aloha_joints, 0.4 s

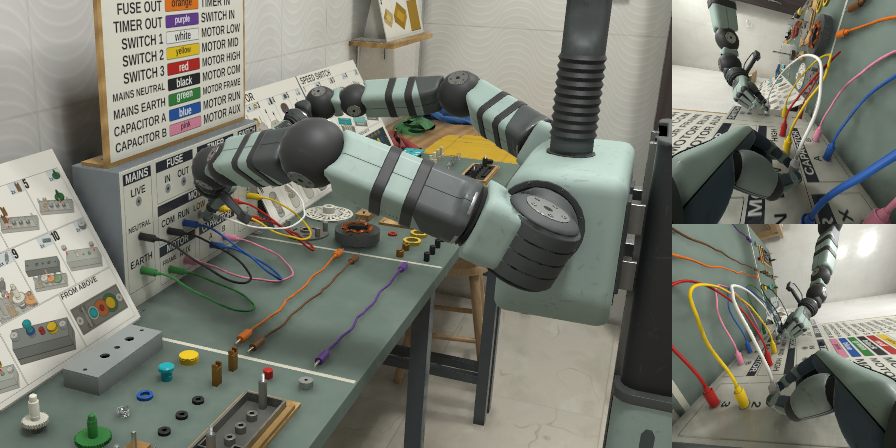R joints 115 38 45 57 -5 -53 -112, 676 -225 144, 52 22 -82, -1 97 25, 0, tips 13 31 104, 13 49 106, 6 38 53, -8 36 47. L joints 112 12 47 64 -4 -22 -97, 677 -30 110, 53 -20 -82, -3 97 -25, 1, tips 12 -30 104, 14 -48 104, 5 -38 53, -8 -36 47. Torso joints 658. Base. Camera -45 1185 566, 34 -88 -32, -93 -37 3
[1.957, 0.206, 0.822, 1.116, -0.064, -0.389, -1.697, 0.01, 0.012, -0.030, 0.104, 0.014, -0.048, 0.104, 0.005, -0.038, 0.053, -0.008, -0.036, 0.047, 2.000, 0.656, 0.779, 0.992, -0.091, -0.920, -1.953, 0.00, 0.013, 0.031, 0.104, 0.013, 0.049, 0.106, 0.006, 0.038, 0.053, -0.008, 0.036, 0.047, 0.658, 0.000, 0.000, 0.000]

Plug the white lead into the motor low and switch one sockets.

[1.919, 0.181, 0.822, 1.013, -0.073, -0.443, -1.697, 0.00, 0.016, -0.058, 0.090, 0.019, -0.021, 0.089, 0.005, -0.038, 0.053, -0.008, -0.036, 0.047, 1.982, 0.645, 0.786, 0.959, -0.095, -0.932, -1.952, 0.00, 0.016, 0.062, 0.088, 0.020, 0.018, 0.089, 0.006, 0.038, 0.053, -0.008, 0.036, 0.047, 0.658, 0.000, 0.000, 0.000]
